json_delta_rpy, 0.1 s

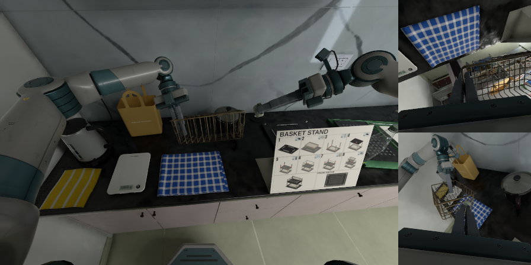R 540 -217 1224, 17 79 -59, 54 -58 -61, 3. L 541 65 1105, -59 -29 -75, 7 -95 31, 5. Base. Head 0 46. Camera 137 -2 1528, 69 0 -72, 0 -100 0

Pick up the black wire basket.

{"right": {"grip": 0.00}, "left": {"position": {"x": -2.1, "y": 0.3, "z": 2.8}, "rotation": {"roll": 0.7, "pitch": 1.1, "yaw": 2.5}, "grip": 0.00}}
